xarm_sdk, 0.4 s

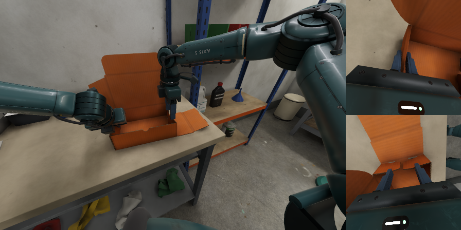R 513 -107 929, 0 1 -100, -100 -5 0, 59. L 516 116 897, 62 3 -78, 7 -100 1, 12. Base. Camera 110 -20 1214, 78 -19 -59, -24 -97 0
right.set_servo_cartesian([512.8, -107.0, 928.8, -179.8, 0.4, -86.9])
right.set_gripper_position(454)
left.set_servo_cartesian([516.1, 116.4, 897.3, 179.1, -38.3, 4.5])
left.set_gripper_position(95)
base.move(0.0, 0.0, 0.0)

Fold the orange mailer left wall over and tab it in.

right.set_servo_cartesian([514.4, -109.4, 920.9, -180.3, -0.1, -86.5])
right.set_gripper_position(466)
left.set_servo_cartesian([521.6, 121.1, 868.9, 180.6, -38.1, 4.1])
left.set_gripper_position(63)
